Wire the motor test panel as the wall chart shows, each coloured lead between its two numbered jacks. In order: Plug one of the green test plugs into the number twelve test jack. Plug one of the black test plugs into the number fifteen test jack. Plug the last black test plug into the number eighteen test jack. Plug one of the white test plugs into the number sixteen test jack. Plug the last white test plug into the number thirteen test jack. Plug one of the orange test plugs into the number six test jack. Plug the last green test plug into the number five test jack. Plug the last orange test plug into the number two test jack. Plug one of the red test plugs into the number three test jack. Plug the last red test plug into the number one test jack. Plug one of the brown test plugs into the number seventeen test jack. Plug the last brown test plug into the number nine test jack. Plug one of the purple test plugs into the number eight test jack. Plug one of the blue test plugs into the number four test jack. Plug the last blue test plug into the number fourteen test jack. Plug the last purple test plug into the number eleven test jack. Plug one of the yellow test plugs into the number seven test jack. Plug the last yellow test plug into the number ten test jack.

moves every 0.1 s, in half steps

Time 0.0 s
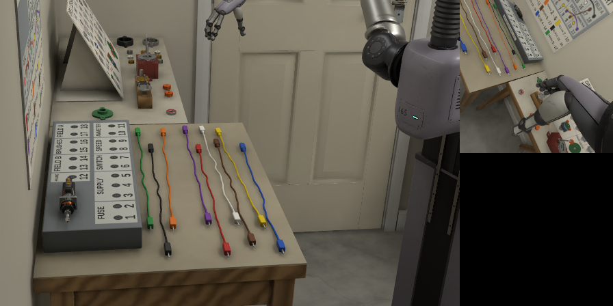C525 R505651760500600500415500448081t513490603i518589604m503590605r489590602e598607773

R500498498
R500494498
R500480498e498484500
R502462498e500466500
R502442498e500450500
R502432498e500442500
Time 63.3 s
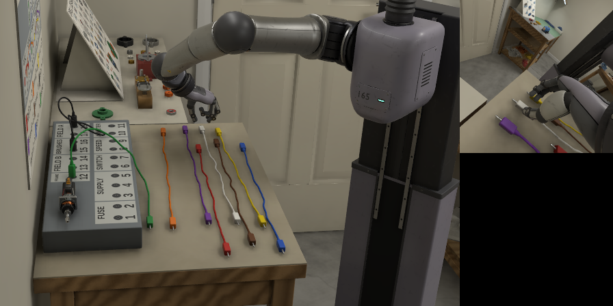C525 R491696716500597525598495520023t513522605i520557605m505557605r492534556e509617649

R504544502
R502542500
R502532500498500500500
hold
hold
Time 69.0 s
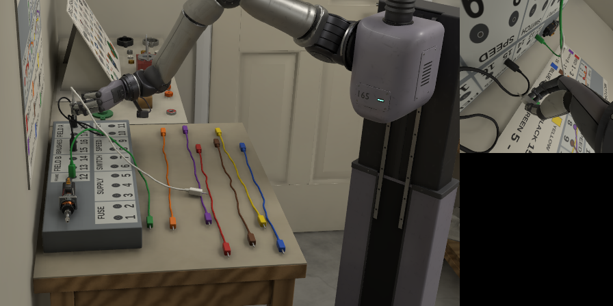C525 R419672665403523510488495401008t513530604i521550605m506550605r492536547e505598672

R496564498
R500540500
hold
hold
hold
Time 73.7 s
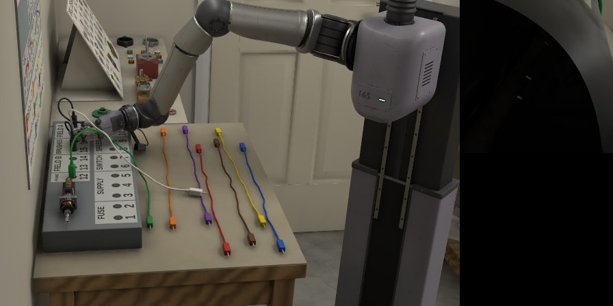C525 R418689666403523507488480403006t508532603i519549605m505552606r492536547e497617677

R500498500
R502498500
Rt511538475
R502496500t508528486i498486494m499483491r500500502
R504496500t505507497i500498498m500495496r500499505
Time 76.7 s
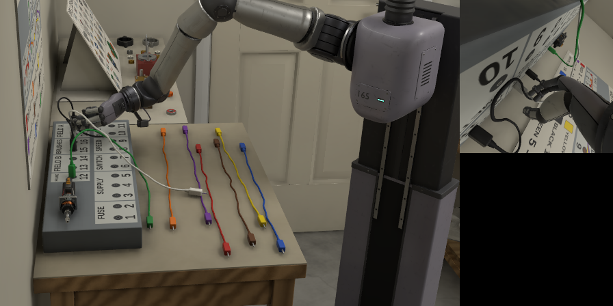C525 R419681670403525507493500400021t513523604i522557606m506555605r492534555e501606673

hold
Ri498499499
hold
R504496500t500499500i498501500m499502500
R506486499
R512474499
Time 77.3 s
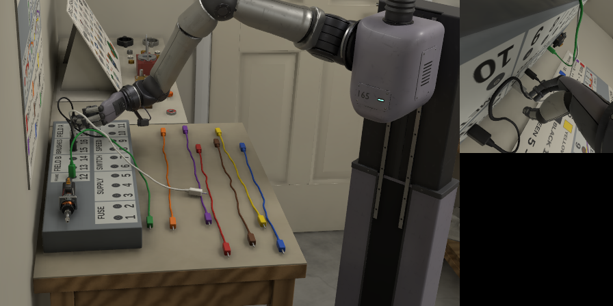C525 R419680670403525507493501400022t513522604i520557605m505557605r492534555e501606673

R521454494498500498500
R535440488495498492500
R552436478492496481500
R569442466486492469500e548412501
R585456454483490454500e555412504
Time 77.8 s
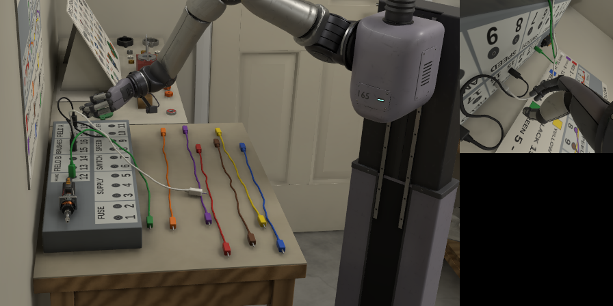C525 R426671667405532505494498400023t513522604i520557606m505557605r492534555e507594671

R596470443480490444500e557416508
R602480438479490436500
R603486434480490432500
R603488434482492430500
R603490434484494429500
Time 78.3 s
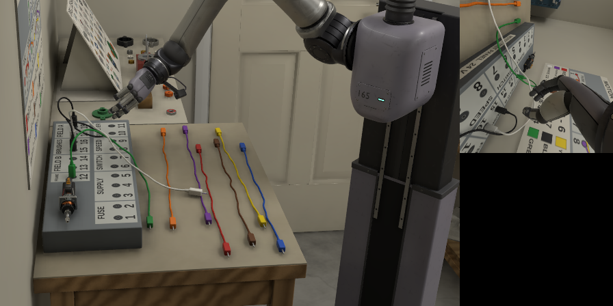C525 R445668655426566492498486401023t513522604i520557606m505557605r492534555e517580673

R603492434488496429500
R601492434490496427500
R601496432492498426500
R599502432496500426500
R597514435498502426500
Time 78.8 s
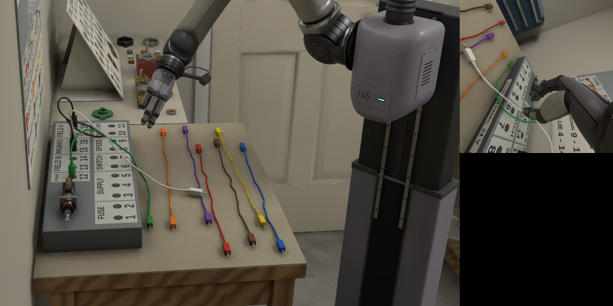C525 R465668643464592486492482402023t513522604i520557606m505557605r492534555e526573672

R593528435502504427500
R590542438504506429500
R584556440506506431500
R573570448505506439500
R562580457506506449500
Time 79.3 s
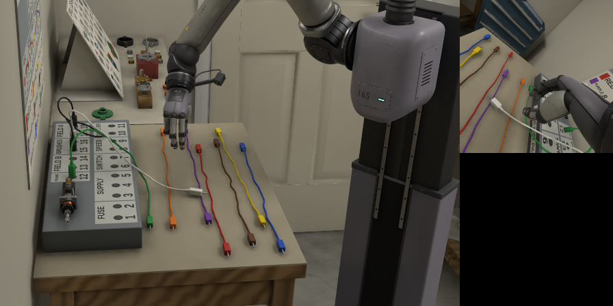C525 R483677631508599489482490402023t513522604i520557606m505557605r492534555e525577663

R543588471504504465500
R528586483
R515572492501502490500
R510554497
hold
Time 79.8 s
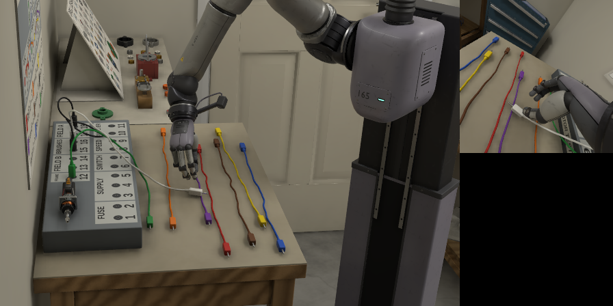C525 R489692628523597490479495402023t513522604i520557606m505557605r492534555e518587658

R504514500
R502504500
hold
hold
R502500500
R502506500
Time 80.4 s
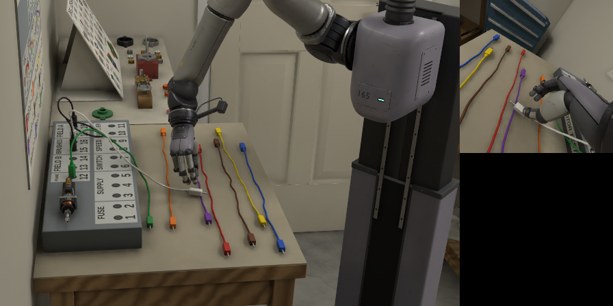C525 R489694628523597490479495402023t513522604i520557606m505557605r492534555e516588658

R502516502500502502500
R502528502500504502500
R502536504500506502500
R502540504
R504536504498504502500
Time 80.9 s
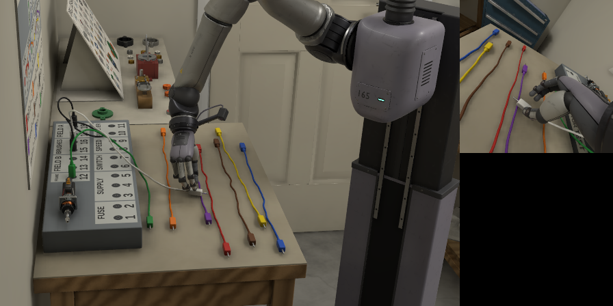C525 R489699628522597490477495403023t513522604i520557606m505557605r492534555e514592658

R504530502
R502522502
R502512500
hold
hold
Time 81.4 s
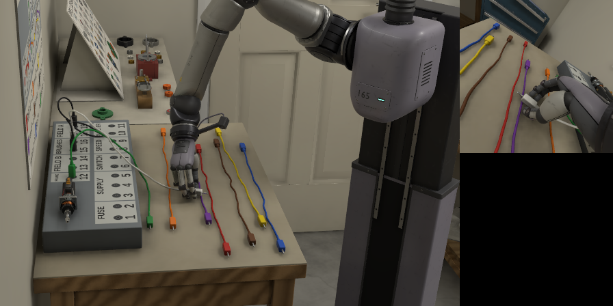C525 R489703628522597489476494403023t513521604i520557606m505557605r492534555e512595658

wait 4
R502502500
hold
hold
Rt500500501
hold
hold
R502500498t500505500i500494500m500496500
Rt500506500
Rt500507499i500494499m500496500
Rt500506499i500494499m500496500
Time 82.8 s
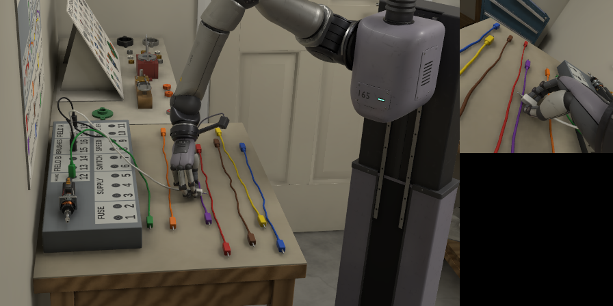C525 R489703628522597489476494403014t513526605i520552605m505554605r492534555e512595658

Rt499506500i500495500m500496501
R502498500t499500500i499500500m500496500
R504494502t500503499i499499500m500499500
R502486502t501511496i498495498m500496498r500500498
R500462500500500504500t502519493i498491497m500494497
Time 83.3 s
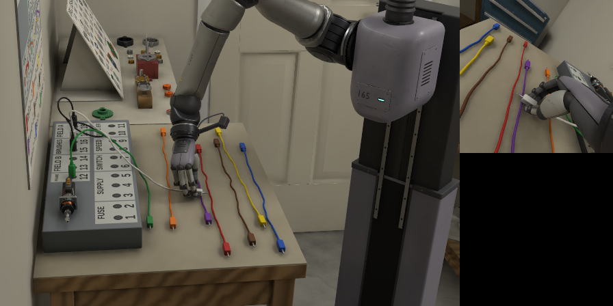C525 R489702628522597489476494403010t513528605i520550606m505551605r492534555e512594658

R496436500499500508500t502520492i498490496m500492496r500500497
R490406501498500520500t502514495i499492497m500494497
R480384502496500535500r500500498
R472368503495500549500r500500498
R466362506497500561500r500500498
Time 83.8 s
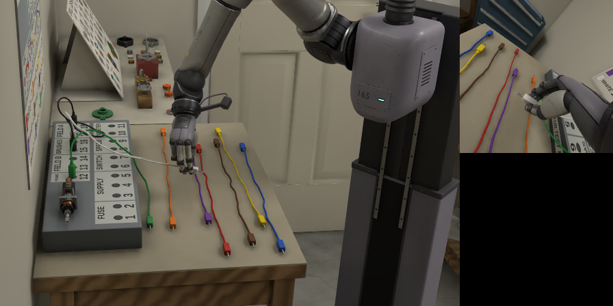C525 R486686628507599487477489403008t513529604i520550605m505551605r492534552e521581661

R462362506497500567500
R460366506500500568500r500500498
R454376505504502570500
R444392504506502570500
R428418504510502571500r500501498
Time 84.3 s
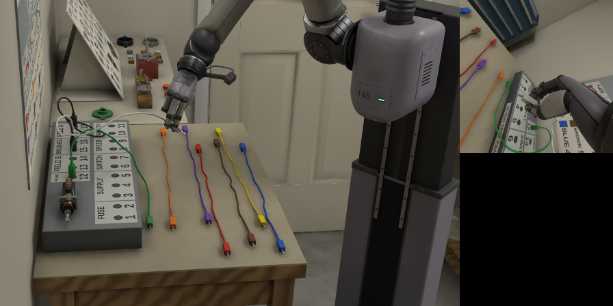C525 R476662629464593487484480403008t513529604i520550605m505551605r492534549e540568663

R412444504512502571500
R394470506514504571500
R382486507516506573500t501514495i499492497r500501499
R374498508520508572500t502516494i499491497m499493497
R372504508522510572500t502518493i498490496m499492496
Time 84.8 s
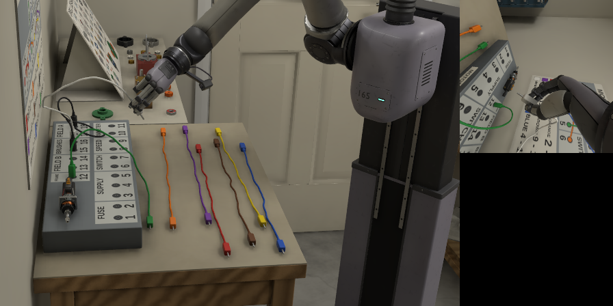C525 R455654631427568496490483402008t513529604i520549605m505551605r492536547e540575651

R372508506524510570500t502519493m500491496r500501500
R376516506524510566500
R388534505521510558500
R404558503517510546500
R428586500512508531500
